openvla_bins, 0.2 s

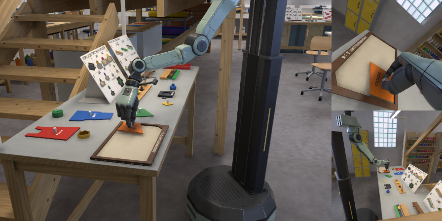R -161 56 1360, 0 94 35, -36 32 -87, 1, tips 20 42 148, 21 70 150, 8 55 76, -14 51 67. Base. Camera 585, 0 -93 -36

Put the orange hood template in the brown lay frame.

127 128 128 131 126 127 0 128 128 128 128 128 128 128 128 128 128 128 128 128 128 128
